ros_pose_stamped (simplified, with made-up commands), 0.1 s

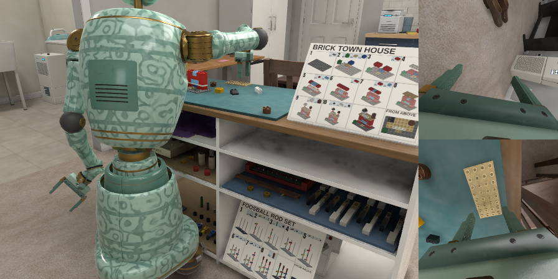R 650 -346 847, -1 -1 -100, 91 -41 -1, 61. L 18 392 362, -43 63 -64, -4 70 72, 110. Base. Camera -1089 -561 1148, 91 21 -36, 22 -97 -1
right_pose: {position: {x: 0.6496, y: -0.3457, z: 0.8466}, orientation: {x: 0.839, y: 0.544, z: -0.006, w: 0.000}}
right_gripper: {position: 0.0614}
left_pose: {position: {x: 0.0177, y: 0.3922, z: 0.3615}, orientation: {x: 0.106, y: -0.900, z: -0.375, w: 0.196}}
left_gripper: {position: 0.1100}
base: {forward: 0.0000, left: 0.0000, turn_left: 0.000}

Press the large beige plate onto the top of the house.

right_pose: {position: {x: 0.6500, y: -0.3458, z: 0.8260}, orientation: {x: 0.839, y: 0.544, z: -0.006, w: 0.000}}
base: {forward: 0.0001, left: 0.0000, turn_left: 0.000}
